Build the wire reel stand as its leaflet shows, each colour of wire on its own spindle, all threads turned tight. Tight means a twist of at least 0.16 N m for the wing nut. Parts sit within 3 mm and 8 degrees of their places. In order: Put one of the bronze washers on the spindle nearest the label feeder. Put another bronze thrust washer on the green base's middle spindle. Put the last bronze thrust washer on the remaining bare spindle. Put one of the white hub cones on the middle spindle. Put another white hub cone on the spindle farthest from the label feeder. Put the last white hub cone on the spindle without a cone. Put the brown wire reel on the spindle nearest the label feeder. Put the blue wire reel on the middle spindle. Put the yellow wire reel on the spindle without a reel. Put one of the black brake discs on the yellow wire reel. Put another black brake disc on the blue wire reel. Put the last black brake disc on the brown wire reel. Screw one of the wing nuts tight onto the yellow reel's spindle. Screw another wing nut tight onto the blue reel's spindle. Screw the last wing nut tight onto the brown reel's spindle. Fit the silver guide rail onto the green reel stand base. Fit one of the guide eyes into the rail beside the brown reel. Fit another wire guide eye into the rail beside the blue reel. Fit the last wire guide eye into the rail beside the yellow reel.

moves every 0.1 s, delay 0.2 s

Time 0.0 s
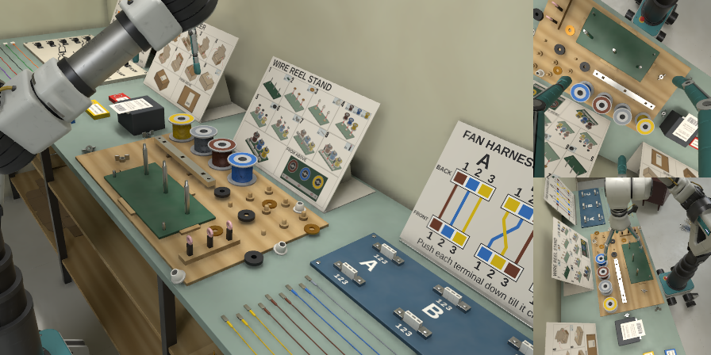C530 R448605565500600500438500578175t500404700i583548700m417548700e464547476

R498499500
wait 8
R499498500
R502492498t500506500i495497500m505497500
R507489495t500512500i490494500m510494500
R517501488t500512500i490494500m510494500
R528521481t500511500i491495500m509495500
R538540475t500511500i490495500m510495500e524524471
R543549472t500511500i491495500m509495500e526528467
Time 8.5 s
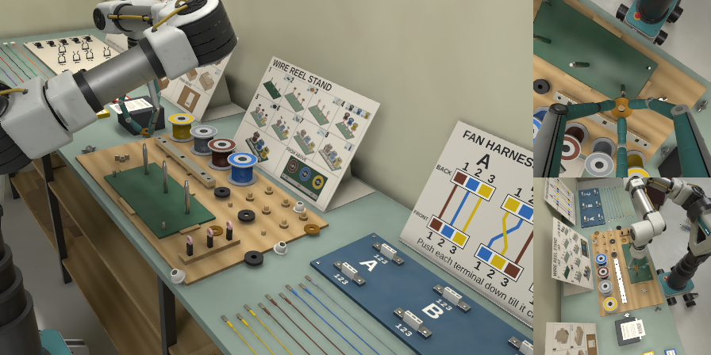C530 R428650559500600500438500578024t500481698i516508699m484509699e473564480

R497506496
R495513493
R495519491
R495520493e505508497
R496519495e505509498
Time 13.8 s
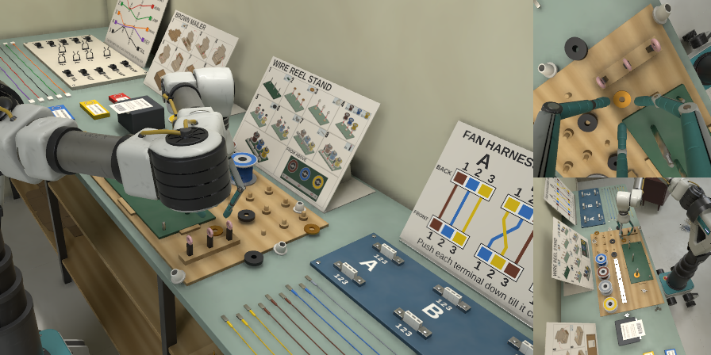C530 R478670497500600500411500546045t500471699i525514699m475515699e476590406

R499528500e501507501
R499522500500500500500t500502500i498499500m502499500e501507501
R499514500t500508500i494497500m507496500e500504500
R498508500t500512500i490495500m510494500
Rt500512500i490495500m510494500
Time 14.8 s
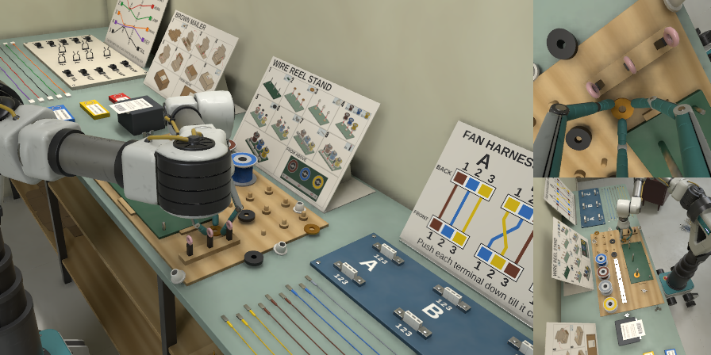C530 R478682497500600500411500546030t500480699i519511699m482511699e477594407

Rt500506499i492495498m508495498
Rt500507498i490494497m510494497
R499500500t500508498i489493497m511493497
R499492500t500509498i487493496m513492496
R498481500t500510497i486492495m514492495
R497464503t500511496i485491494m515491494
R493449506t500513496i483490494m517490494
R487441514t500514496i482489493m518489493
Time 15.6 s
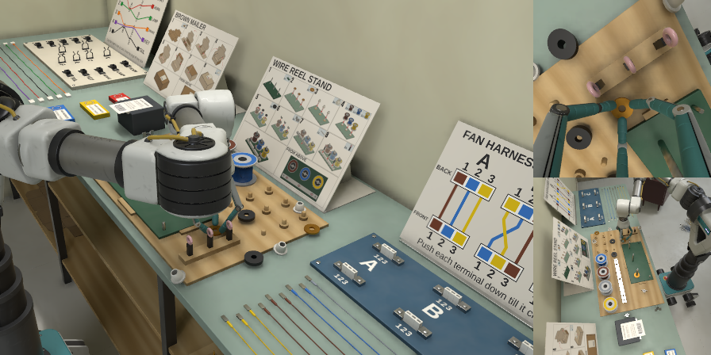C530 R478680497500600500411500546024t500483698i517510699m485509699e477594407

R480440523t500515495i480489492m519488492e504470520
R472446533i479488491m521487491e508467533
R465455542t500516494i478487491e510466542
R460467548e511469551
R456477552e510471556
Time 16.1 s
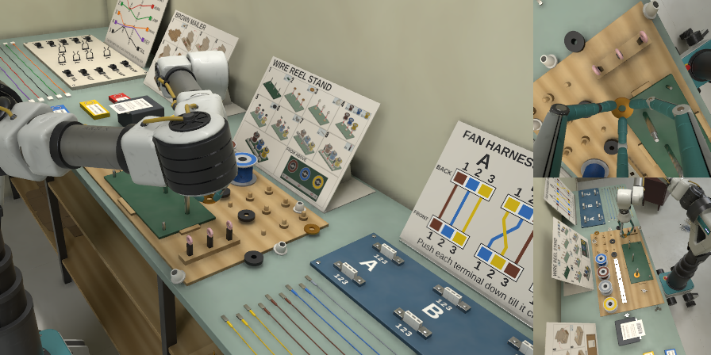C530 R473660503500600500411500546024t500483698i517510699m485510699e478585412

R454486554e509476560
R454490555e506479564
R455492554e503482564
R458494550e500484558
R465495541
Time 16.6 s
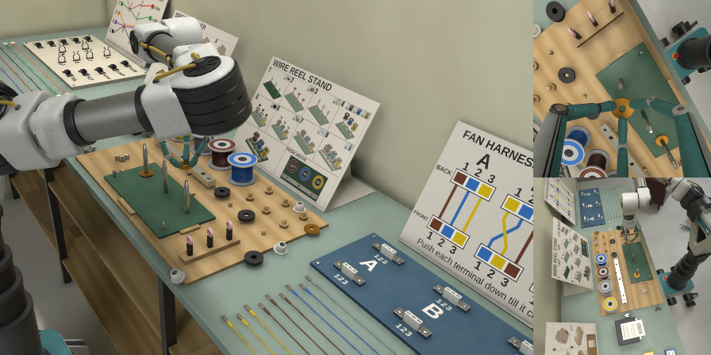C530 R457651522500600500411501546024t500483698i517510699m485510699e481573435

R473496530
R484497518
R491498509
hold
hold
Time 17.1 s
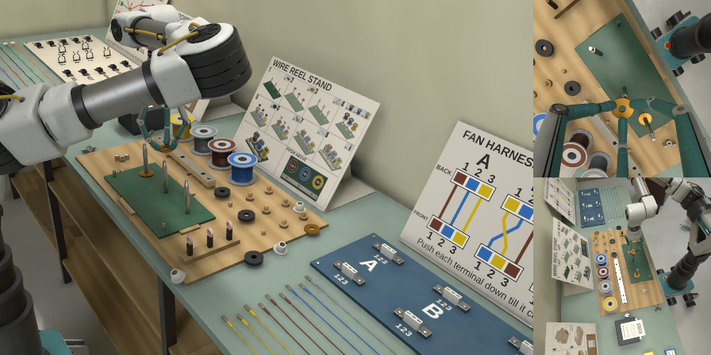C530 R444650537500600500411501546024t500483698i517510699m485510699e480568454

hold
R499505496500500501500
R499512491
R499518489501500501500
R499520490501500501500
R498519494
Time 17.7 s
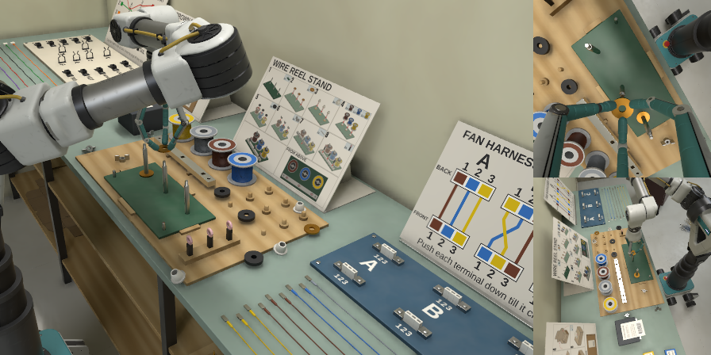C530 R443651537499600500411499546024t500483698i517510699m485510699e480569454

R498519497
R498519499
R499520500e503509500
R499526500
R499534500
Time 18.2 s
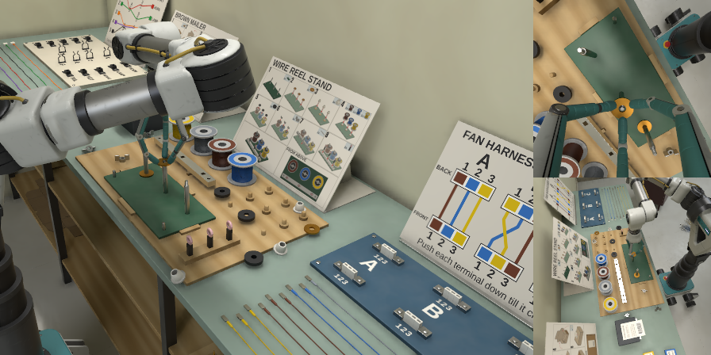C530 R444659534498600501411498546024t500483698i517510699m485510699e482574452

R498540500
R498542500
R498536500
R498528500t500516495i478488491
R498518500t500509497i485491494m514491494
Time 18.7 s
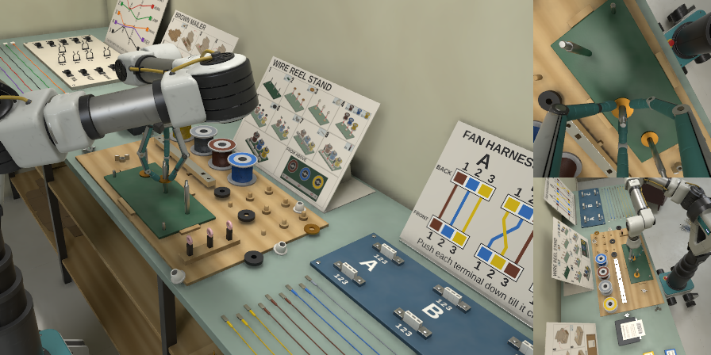C530 R444672534498600501411498546024t500483698i517510699m485510699e484580454

Rt500497500i498499499m501498499
Rt500489502i507504501m491504501
Rt500488502i508506501m489506501
Rt500490501i508505501
Rt500497500m497502500
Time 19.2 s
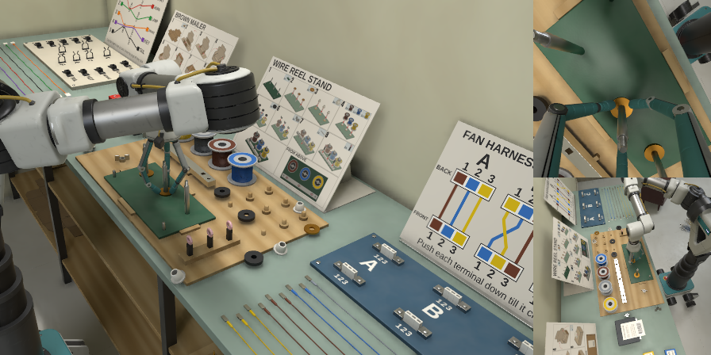C530 R443679534498600501411498546027t500479698i518510698m484509698e485585455

hold
R499499501t500501500
R499498501
R499490500e498492498
R501479499
R507465497
R517455493
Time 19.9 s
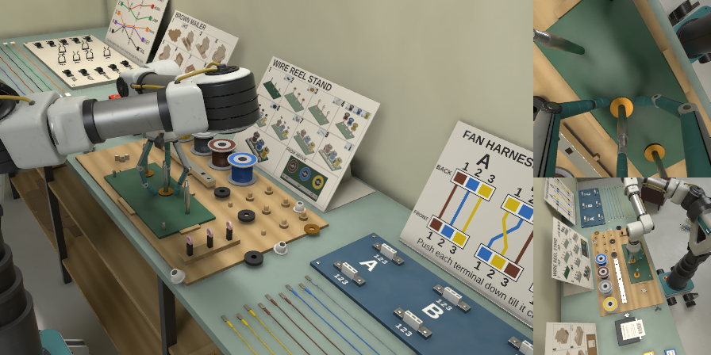C530 R443679534498600501411498546046t500471699i525515699m475515699e485584455

R532458488
R546468482
R558483478e497502458
R564495475499500499500
R566502474
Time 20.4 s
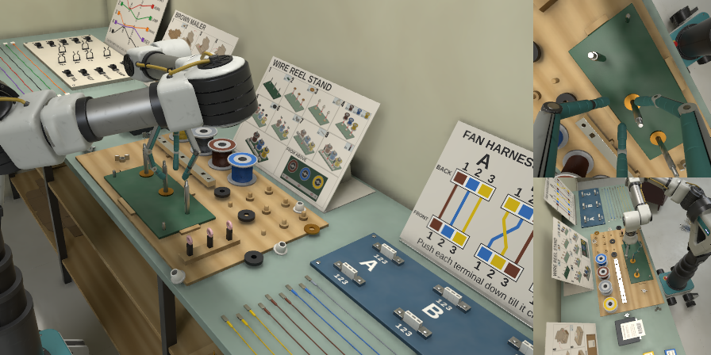C530 R452665532498600501411498546046t500471699i525515699m475515699e484578446

R566505474
R567506474
R567506474e497511474
R567507474
R567506474
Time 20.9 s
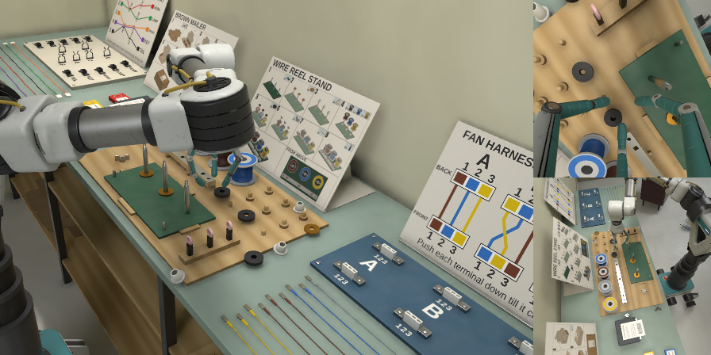C530 R478665523498600501411498546046t500471699i525515699m475515699e483582431

R567506474
R567506474
R567506474499500498500e500508495
R566506474e501506500
R563506475e502505504
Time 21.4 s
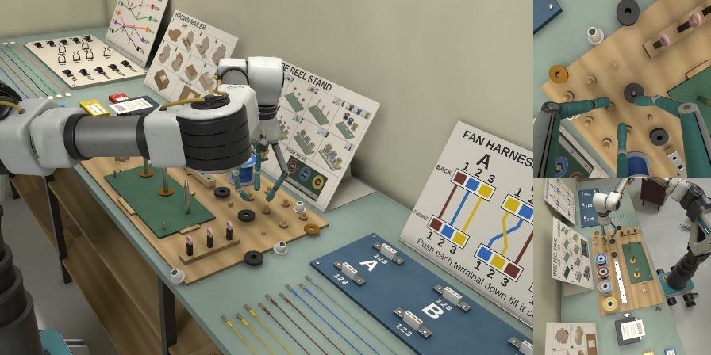C530 R504668513498600501411498546046t500471699i525515699m475515699e482587424

R559505477
R548504481
R536502486
R521500492
hold
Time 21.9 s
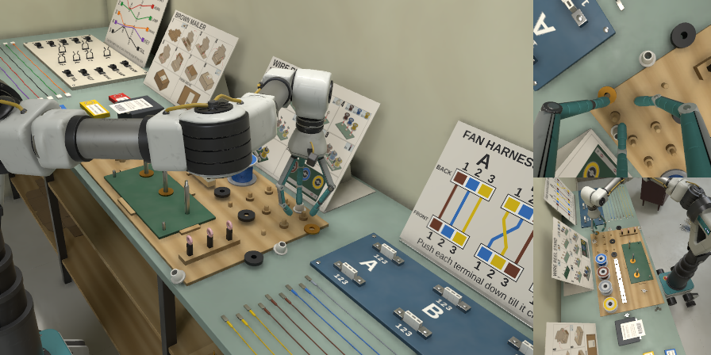C530 R529671505499600500411499546046t500471699i525515699m475515699e483589425

hold
hold
hold
R498506500
R498513500
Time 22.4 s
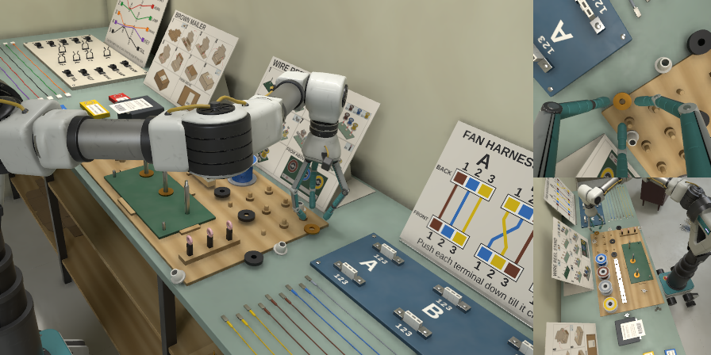C530 R534672503500600500411500546046t500471699i525515699m475515699e483589426

R498521500501500499500
R499524501
R498522501
R499518501t500503500i498499500m502499500
R499511500t500508500i493496500m507496500e502503504
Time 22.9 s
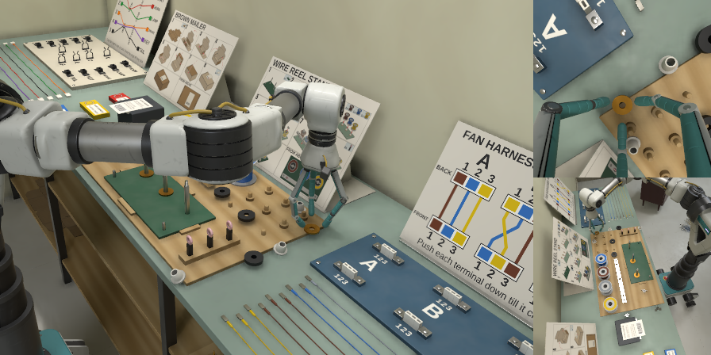C530 R534678503500600500411500546046t500471699i525515699m475515699e483592426

R498506500t500512500i490494500m510494500
Rt500512500i490494500m510494500
R498501500t500502499i496498499m503499499
Rt500505498i492496497m507496497
Rt500503498
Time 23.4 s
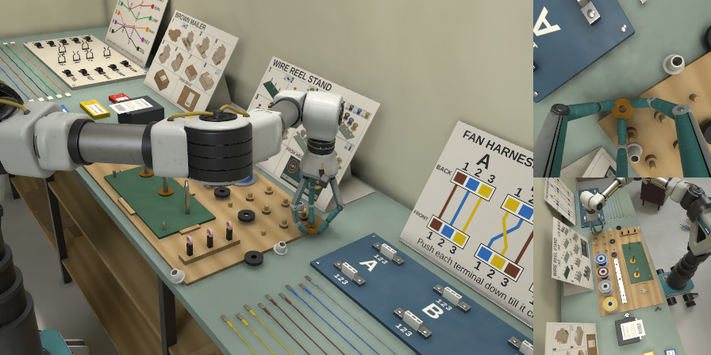C530 R534681503501600501411500546028t500481700i519511700m482510700e484593426

Rt500506499i491495498m508496498
Rt500505499i492495498m508496498
Rt500507498i491494497m510495497
Rt500508498i489494497m511494497
R499500500t500509497i488493496m513493496
R497493500t500510497i486492495m514493495
R493484501t500511497i485491495m515492495
R479474504t500512496i484490494m517491494
R462468507t500513495i482490493m518490493
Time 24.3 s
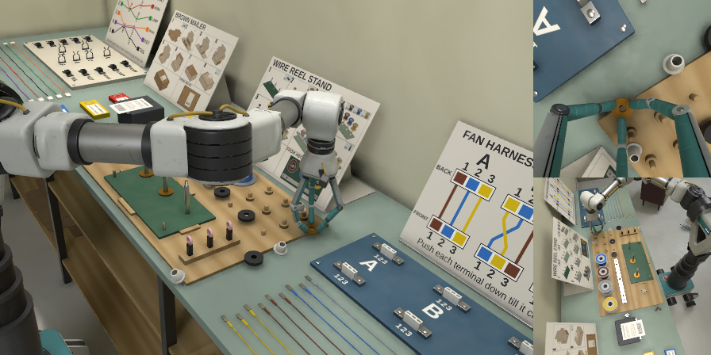C530 R534681503501600501411500546024t500483699i516510699m484509699e484593426

R446469510t500514495i481489492m519489492
R438472512t500515495i479488492m520488492e494488486
R433473513t500516495i478487491m522487491
R431474513
R430475513
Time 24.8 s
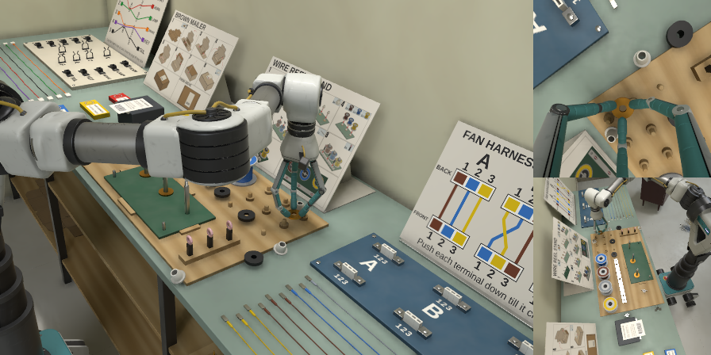C530 R521672505501600501411501546024t500483698i517510699m484509699e482589421

R430475513
R431475513
R431475513e498485504
R431475513e498481507
R431475513
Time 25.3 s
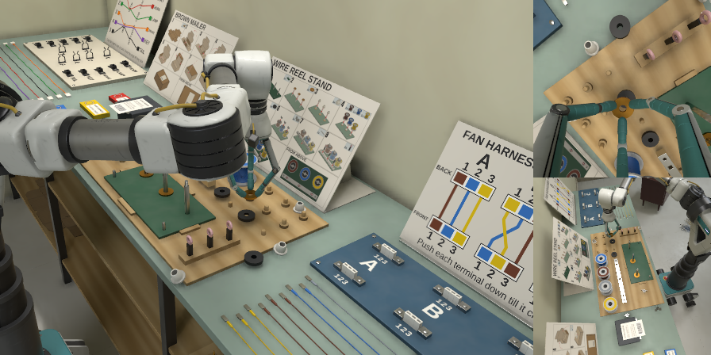C530 R495662510502600501411501546024t500483698i517510699m484510699e480585419

R433476513
R438478511
R449482509
R462486507
R476491504
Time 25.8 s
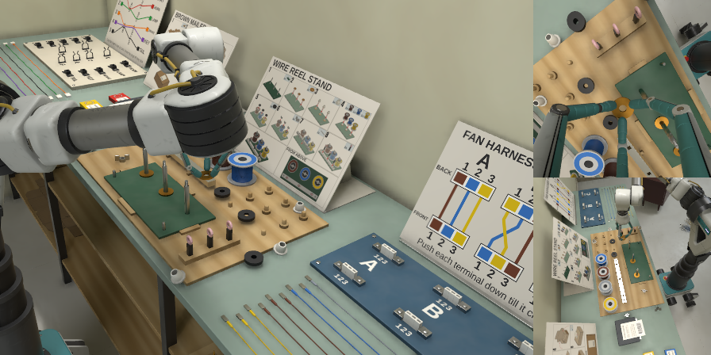C530 R469653514502600501411501546024t500483698i517510699m484510699e480577423

hold
hold
hold
hold
hold
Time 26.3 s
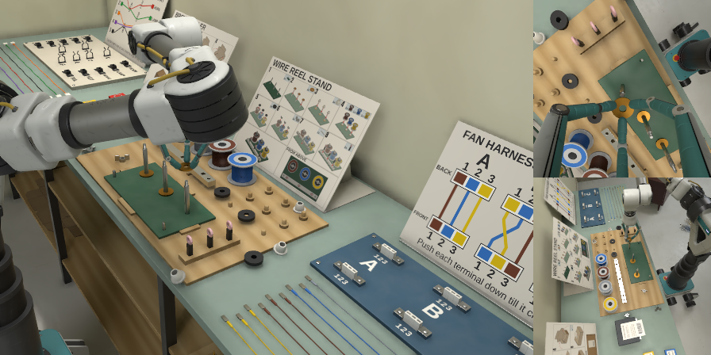C530 R460650516501600501411500546024t500483698i517510699m484510699e480574426

R500505496499500501500
R500512492
R501517490499500502500
R500519491
R500518494
R499518497e501509495
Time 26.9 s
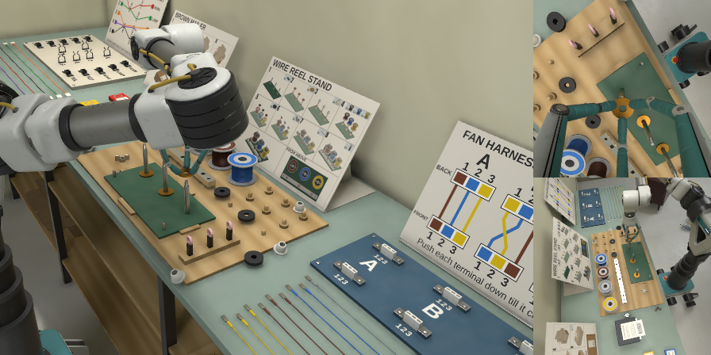C530 R460654514499600500411499546024t500483698i517510699m484510699e480576425

R499518499e501507497
R498520500
R498526501
R498534500
R498540500
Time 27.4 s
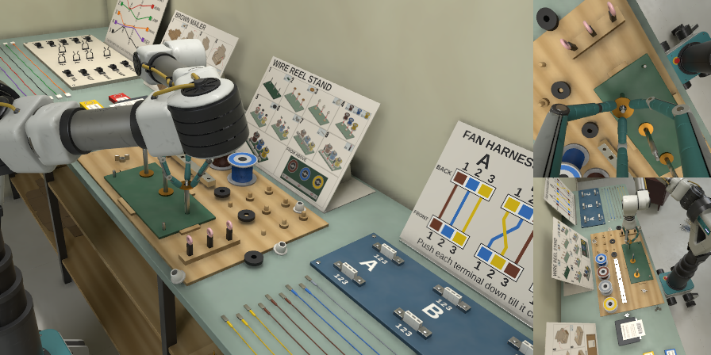C530 R460661512499600500411499546024t500483698i517510699m484510699e481579424

R499542500
R499536500
R498527500i477487491
R498517500t500510496i484491494m515491494
Rt500498500i497499499m501499499e500503498
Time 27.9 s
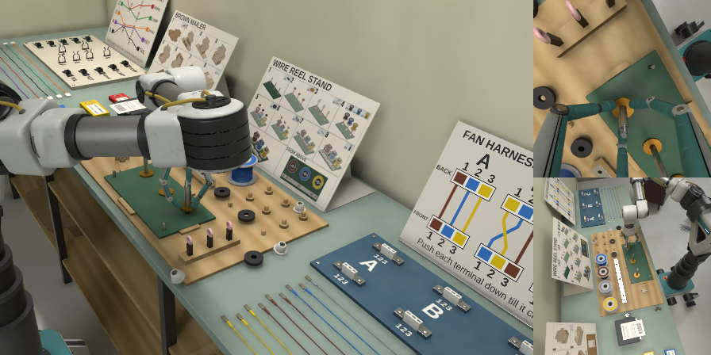C530 R460676512498600499411499546024t500483698i517509699m485509699e483586425

Rt500489501i507504500m492504500
Rt500487502i509506501m490506501
Rt500489501
Rt500497501i503502501m496502501
Rt500501500m499500500
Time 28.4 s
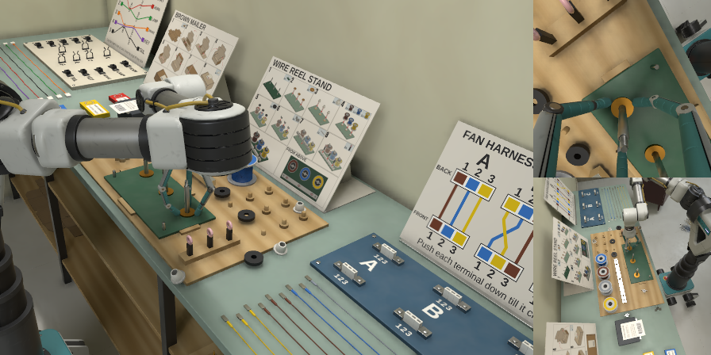C530 R460679512499600500411499546043t500472699i524514699m477514699e483588426

hold
R499498500
R499490500
R499479500t500503500i497498500m502499500
R499463501t500505500i495497500m504498500
R500448501m504498500
R505438501t500503499i496498499m504498499e492475493
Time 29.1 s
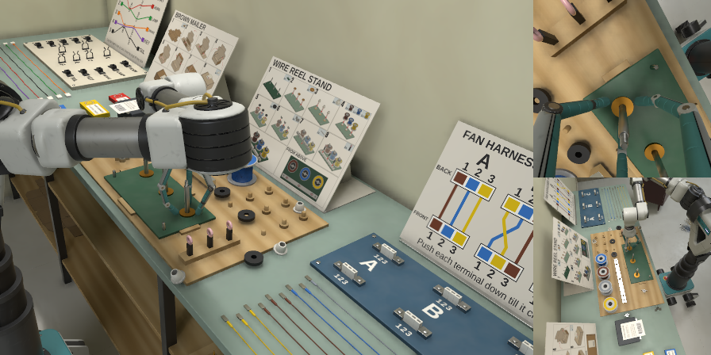C530 R460678512499600500411499546044t500472700i525514700m475514699e483587425

R512433502t500509498i489494497m511494497e491473492
R524436503t500501500i501500500m501500500e491474494
R535442505t500498501i503502501m498501501
R548454507
R558465508
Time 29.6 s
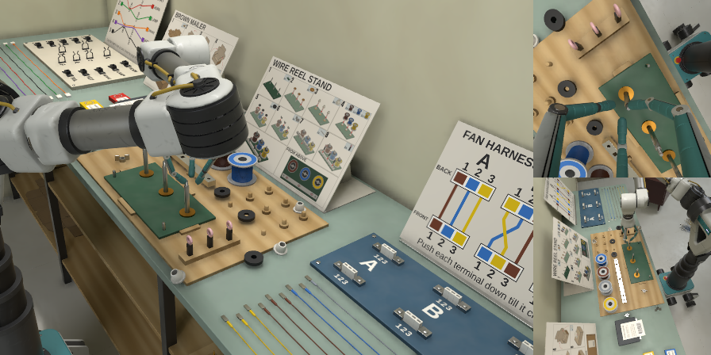C530 R464656513499600500411499546023t500481698i515509698m485509698e480578423

R564479509500500499500
R568489510e504502512
R569500510e506505516
R569508509e507508518
R567518509e508512519
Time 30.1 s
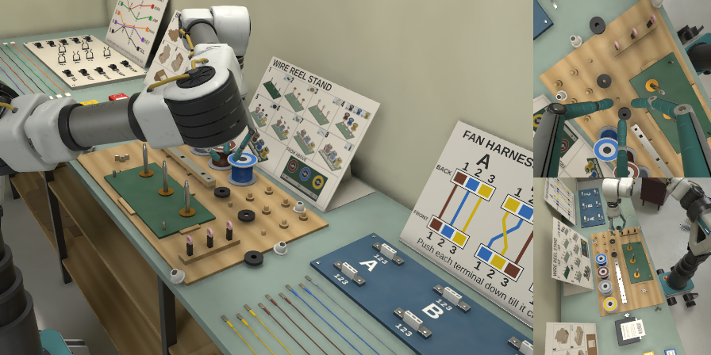C530 R485643517498600500411499546033t500477699i520512700m480511699e480575425

R565526508e509514522
R559535508
R554542507
R546548507
R539549505
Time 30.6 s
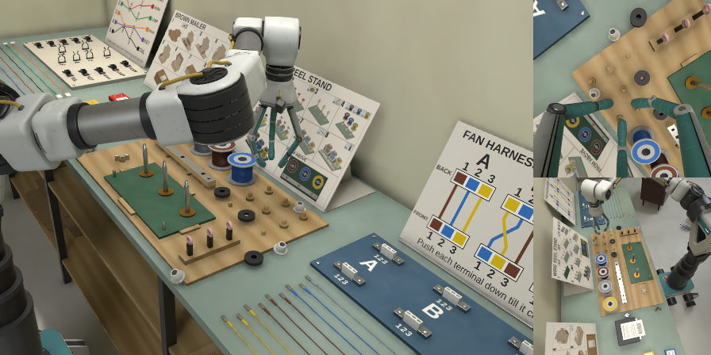C530 R511650521498600500411498546033t500477699i520512700m480511699e483579434

R529541504501500498500
R520531503e504514511
R511518502
R504509501500500498500
R501502500
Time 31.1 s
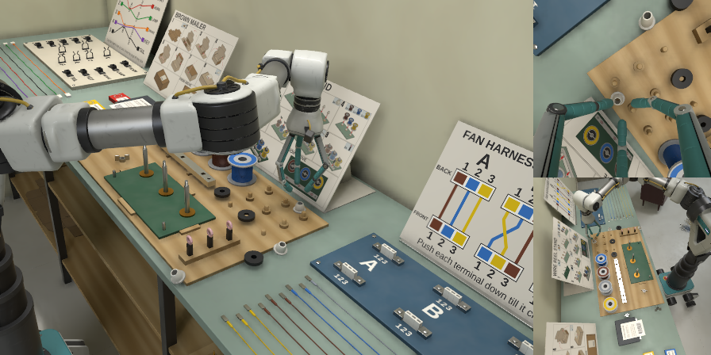C530 R527667523499600500411499546033t500477699i520512700m480511699e485587441

hold
hold
R499506501
R499514501
R498522501
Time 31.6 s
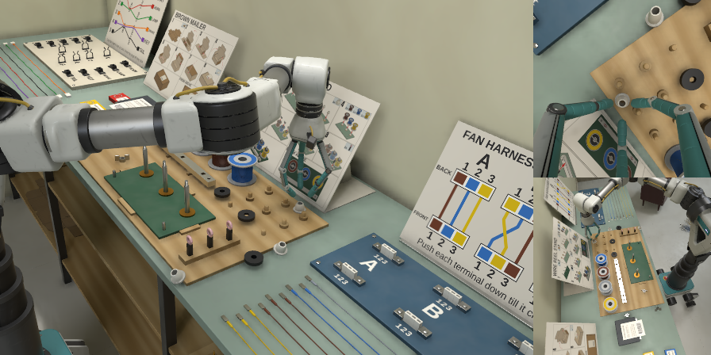C530 R528670523500600500411500546033t500477699i520512700m480511699e485587441

R498526501
R498524500
R499518500t500503500i498498500m502499500
R499512500t500505500i496497500m504498500
Rt500505500i496497500
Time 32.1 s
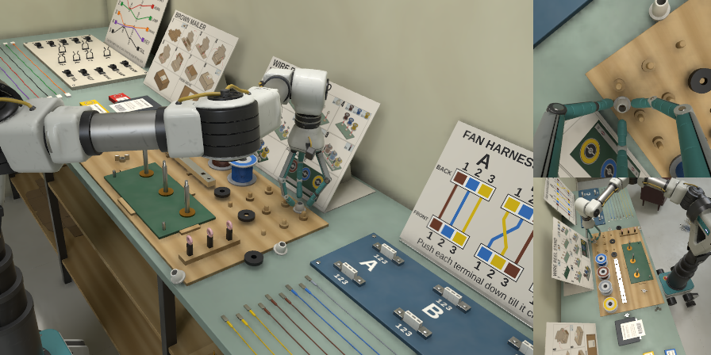C530 R528678524500600500411500546033t500477699i520512700m480511699e486591442

Rt500505500i495498500m504498500
Rt500505500i495498500m503498500
Rt500505500i495498500m503498500
Rt500502499i497498499m503498499
Rt500508497i489493495m511494496
